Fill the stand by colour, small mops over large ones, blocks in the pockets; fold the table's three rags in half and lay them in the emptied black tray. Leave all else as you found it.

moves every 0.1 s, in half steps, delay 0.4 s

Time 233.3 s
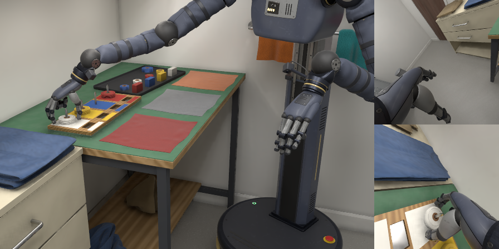C522 R397640603500600500407500463069t515504625i524589626m506589625r490540565l478540559e482577661 L573621516500600500570500572096t515512623i521394624m504394625r487393622l472396602e657603567

R507424525499502498500
R513450546499510498500
R517478566500518500500
R521498583502524499500
R524502593499524498500
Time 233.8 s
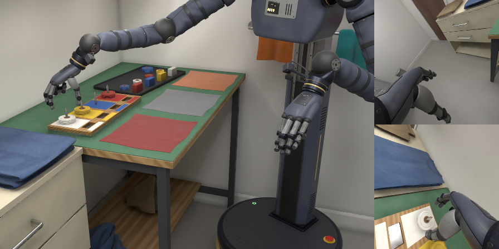C522 R397625604500600500407500463069t515504625i524589626m506589625r490540566l478540560e480575667 L573621516500600500570500572096t515512623i521394624m504394625r487393622l472396602e657603567

R527504596499524498500
R528502598500524500500
R525502597502524499500
R525504597501524498500e521484581
R525504597499524498500
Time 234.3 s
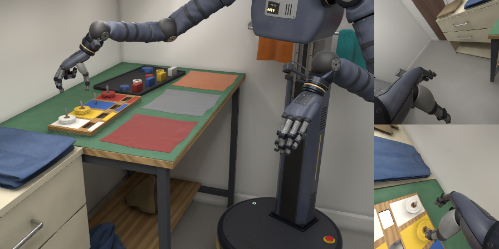C522 R402618623500600500402500479069t515504625i524589626m506589625r490540566l478540560e482578686 L573621516500600500570500572096t515512623i521394624m504394625r487393622l472396602e657603567

R526502599499524498500
R528502598501524498500
R527502596502524499500
R525504597500524500500
R525504597500524500500
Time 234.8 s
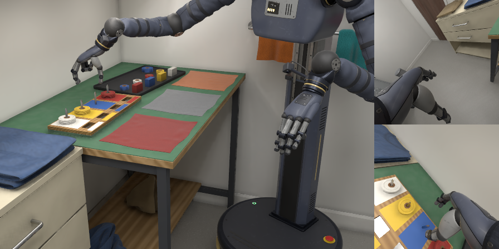C522 R410619649500600500400500501069t515504625i524589626m506589625r490540566l478540560e489576709 L573621516500600500570500572096t515512623i521394624m504394625r487393622l472396602e657603567

R525502597502524499500
R527502596501524498500
R527504596501526498500
R528504598502526499500
R526504599502524499500
